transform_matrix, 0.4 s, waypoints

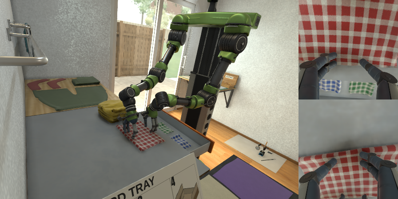R 657 21 844, 1 1 -100, -8 -100 -1, 55, tips 0 -37 146, 12 35 147, -12 35 146. L 511 29 844, 4 0 -100, -8 -100 -1, 55, tips 0 37 146, 12 -35 146, -12 -35 147. Base. Camera 1140 655 1382, -64 -67 -36, -75 65 12
right matrix: 0.997 -0.082 0.008 0.657 -0.082 -0.997 0.008 0.021 0.008 -0.008 -1.000 0.844; gripper: 0.055; thumb: 0.000 -0.037 0.146; index: 0.012 0.035 0.147; middle: -0.012 0.035 0.146
left matrix: 0.996 -0.082 0.041 0.511 -0.082 -0.997 0.005 0.029 0.041 -0.008 -0.999 0.844; gripper: 0.055; thumb: 0.000 0.037 0.146; index: 0.012 -0.035 0.146; middle: -0.012 -0.035 0.147
base: 0.000 0.000 0.000

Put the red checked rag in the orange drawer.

right matrix: 0.997 -0.082 0.006 0.657 -0.082 -0.997 0.008 0.022 0.005 -0.008 -1.000 0.838; middle: -0.012 0.036 0.146
left matrix: 0.996 -0.082 0.039 0.512 -0.082 -0.997 0.009 0.029 0.038 -0.012 -0.999 0.836; thumb: 0.000 0.037 0.145; middle: -0.012 -0.035 0.146
